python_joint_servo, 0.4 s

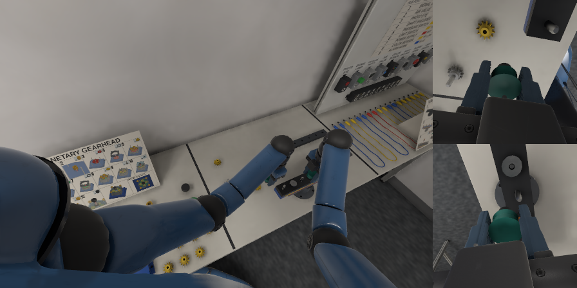R joints 0 29 80 0 -110 -130, 599 -214 203, 0 0 -100, 76 64 0, 36. L joints -30 32 71 0 -102 -18, 546 -53 173, 0 0 -100, -74 -67 0, 36. Torso joints 838. Base. Camera 99 28 908, 59 20 -78, 32 -95 0
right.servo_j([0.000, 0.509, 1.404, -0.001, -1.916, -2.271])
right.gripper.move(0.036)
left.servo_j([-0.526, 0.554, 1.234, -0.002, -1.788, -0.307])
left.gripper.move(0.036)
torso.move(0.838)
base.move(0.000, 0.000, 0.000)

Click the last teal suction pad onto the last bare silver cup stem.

right.servo_j([-0.019, 0.521, 1.355, -0.006, -1.877, -2.276])
right.gripper.move(0.025)
left.servo_j([-0.524, 0.547, 1.246, -0.001, -1.793, -0.310])
left.gripper.move(0.025)
base.move(0.000, 0.000, -0.001)
